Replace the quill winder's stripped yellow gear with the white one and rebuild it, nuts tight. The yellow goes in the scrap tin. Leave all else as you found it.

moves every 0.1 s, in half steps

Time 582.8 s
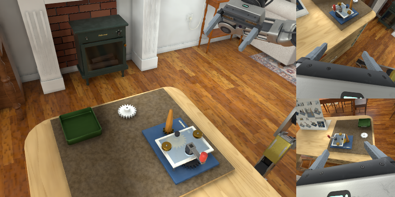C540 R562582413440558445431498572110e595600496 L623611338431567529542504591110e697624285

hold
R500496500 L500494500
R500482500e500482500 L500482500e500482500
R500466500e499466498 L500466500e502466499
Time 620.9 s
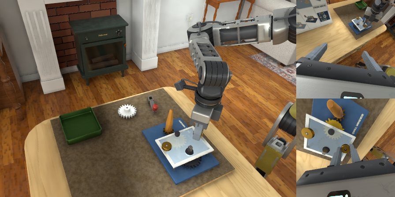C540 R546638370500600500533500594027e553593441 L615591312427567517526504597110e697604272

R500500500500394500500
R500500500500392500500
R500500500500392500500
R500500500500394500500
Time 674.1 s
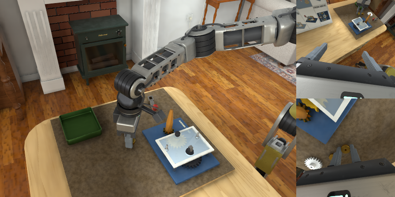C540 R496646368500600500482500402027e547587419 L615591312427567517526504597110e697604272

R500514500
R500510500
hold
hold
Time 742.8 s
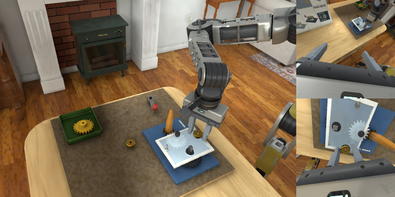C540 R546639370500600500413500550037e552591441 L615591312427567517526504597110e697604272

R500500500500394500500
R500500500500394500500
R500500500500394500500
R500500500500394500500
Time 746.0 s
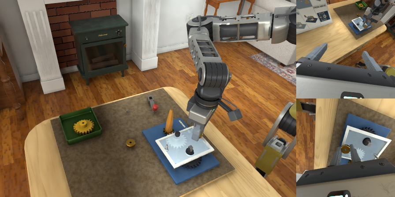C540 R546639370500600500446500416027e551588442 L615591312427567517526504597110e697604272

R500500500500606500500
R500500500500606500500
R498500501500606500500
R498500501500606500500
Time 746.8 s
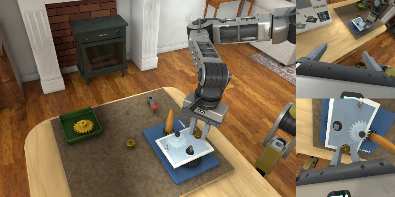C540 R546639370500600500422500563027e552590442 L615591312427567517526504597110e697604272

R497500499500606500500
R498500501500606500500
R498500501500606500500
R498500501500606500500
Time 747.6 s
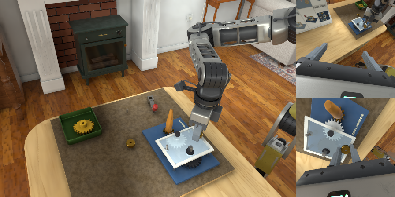C540 R546639370500600500549500587028e553593442 L615591312427567517526504597110e697604272

R500500500500560500500
R500500500500548500500
R500500500500528500500
hold
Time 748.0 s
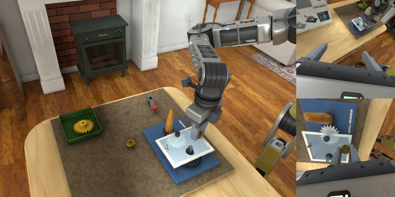C540 R546639370500600500571500571027e553594441 L615591312427567517526504597110e697604272

hold
R499500498500524500500
R499500498500546500500
R499500498500554500500
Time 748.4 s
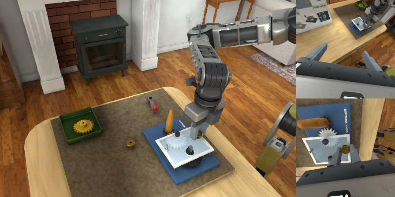C540 R546639370500600500584500554028e553595441 L615591312427567517526504597110e697604272

R499500498500552500500
R500500500500534500500
hold
R498500501
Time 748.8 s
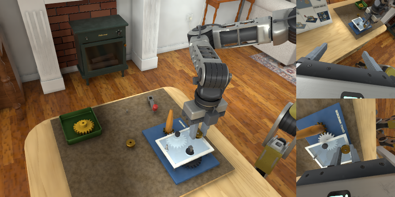C540 R546639370500600500593500537027e554596441 L615591312427567517526504597110e697604272

hold
R498500501500502500516
hold
hold
hold
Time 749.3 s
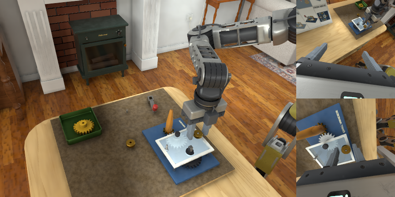C540 R546639370500600500593500537043e553596441 L615591312427567517526504597110e697604272

R502500499500496500500
R502500499500478500500
R500500500500456500500
R500500500500434500500
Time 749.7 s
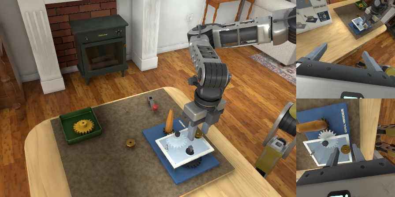C540 R546639370500600500582500557043e553595441 L615591312427567517526504597110e697604272

R500500500500416500500
R500500500500408500500
R500498500500414500500
R499492498498446501500
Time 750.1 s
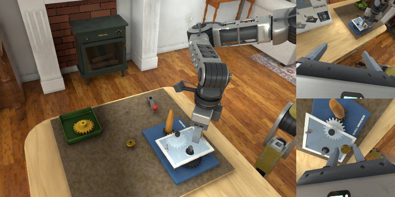C540 R546639370500600500534500594043e553594441 L615591312427567517526504597110e697604272

R500486500
R500476500500498500500
R497470499500498500500
R484470495500486500500
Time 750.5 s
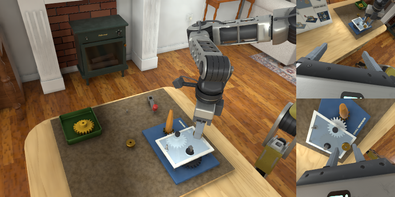C540 R546633370500600500528500596043e552592441 L615591312427567517526504597110e697604272

R467474490500474500500
R453482486500468500500
R446490482502464499500
R441498481500462500500
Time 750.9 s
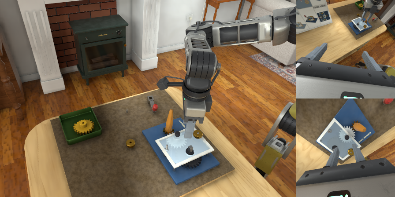C540 R535630367500600500504500600043e550591436 L615591312427567516526504597110e697604272

R440502484500462500500
R439504486501462502500
R439506486499462503500
R439508486498462501500
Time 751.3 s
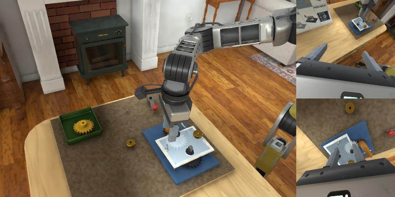C540 R522631364500600500476500597043e549590430 L615591312427567516526504597110e697604272

R439510488500462500500
R440512490501462502500
R441514492499462503500
R442518496501462502500
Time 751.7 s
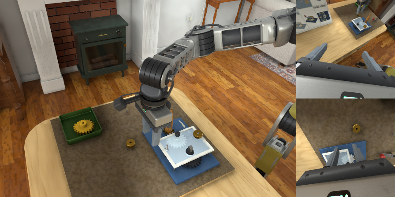C540 R511633362500600500453500588043e548589423 L615591312427567516526504597110e697604272

R442520502500462500500
R446526509500462500500
R452530513499462503500
R464530518499466503500
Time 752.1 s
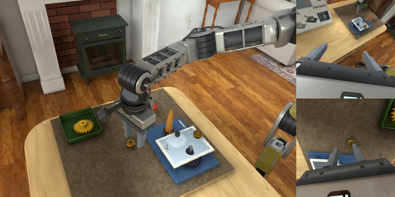C540 R499639364501600500430500571043e547588417 L615591312427567516526504597110e697604272

R478526522501474502500
R489518518500484500500
R495510512500490500500
R498506507500494500500
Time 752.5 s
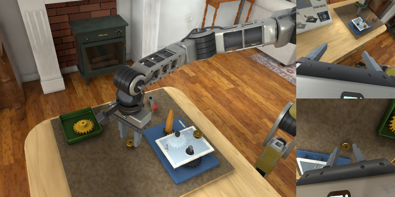C540 R496643368500600500420500560043e547588418 L615591312427567517526504597110e697604272

R499504504500496500500
hold
hold
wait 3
R503512501
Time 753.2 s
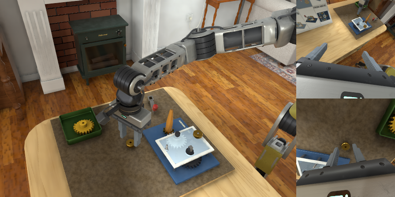C540 R496643368500600500419500559043e547589418 L615591312427567517526504597110e697604272

R503524501
R503528501
R500522500
R500514500
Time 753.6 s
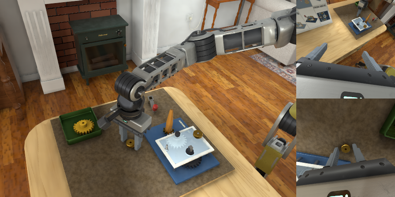C540 R496648368500600500419500559043e548591418 L615591312427567517526504597110e697604272

hold
hold
R500498500500500500460
R500498500500500500460
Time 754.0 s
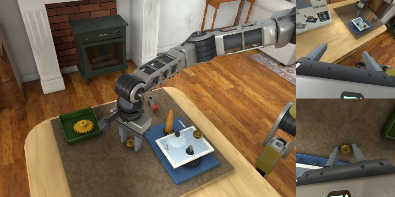C540 R496649368500600500419500559043e548591418 L615591312427567517526504597110e697604272

R500500500500500500460
hold
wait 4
R500488500
R500478500500498500500
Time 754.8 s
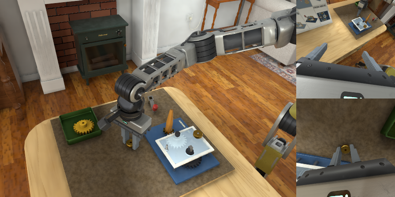C540 R496649368500600500419500559027e548590418 L615591312427567517526504597110e697604272

R502474499498486501500
R506476498500474500500
R510478497500466500500
R511480496500464500500
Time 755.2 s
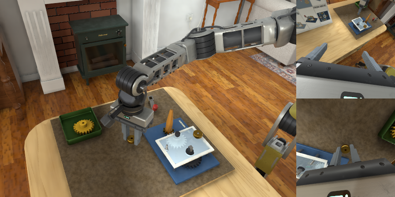C540 R497643368500600500411500545027e547589420 L615591312427567517526504597110e697604272

R515482495500464500500
R517484493500464500500
R517486493500464500500
R517486494500464500500
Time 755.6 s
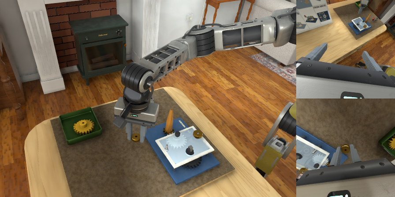C540 R501640366500600500402500519027e547587421 L615591312427567517526504597110e697604272

R519486494500464500500
R521486493500464500500
R520486491500464500500
R519488494499464498500
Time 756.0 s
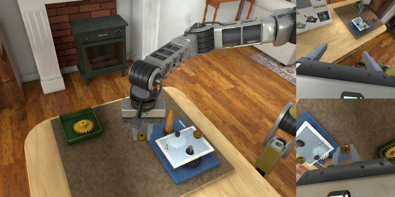C540 R505637365500600500400500492027e547587423 L615591312427567517526504597110e697604272

R519488494499464498500
R521488493500464500500
R522490491500462500500
R520492491500462500500
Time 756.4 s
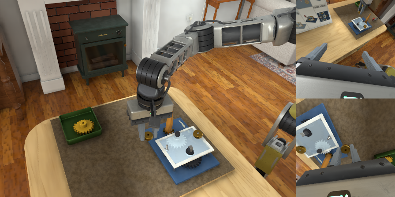C540 R509634363500600500406500465027e547586425 L615591312427567517526504597110e697604272

R521492493500464500500
R521490493500464500500
R521492493500464500500
R521492493500464500500
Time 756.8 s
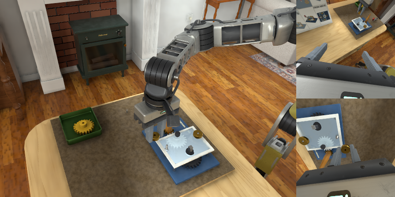C540 R514632362500600500420500440027e547585425 L615591312427567517526504597110e697604272

R523494493502464499500
R522496491502464499500
R520498491500468500500
R517500494500474500500
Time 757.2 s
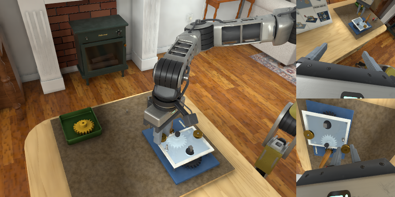C540 R519632360500600500438500422027e547585425 L615591312427567517526504597110e697604272

R510504497499482498500
R506504498499488498500
R502502499500494500500
hold
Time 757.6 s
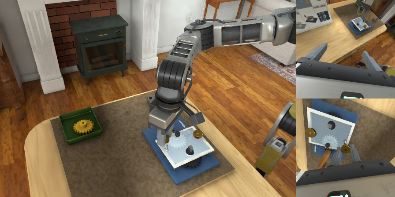C540 R520632359500600500446500416027e547585426 L615591312427567517526504597110e697604272

R500500500
hold
hold
R501502497
R505504496
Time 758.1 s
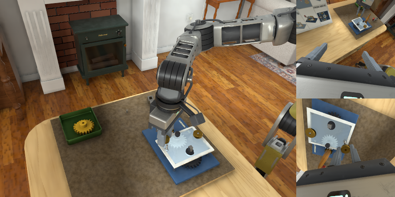C540 R520633359500600500446500416027e547585425 L615591312427567517526504597110e697604272

R507506496
R507506496
R507508496
R508508498
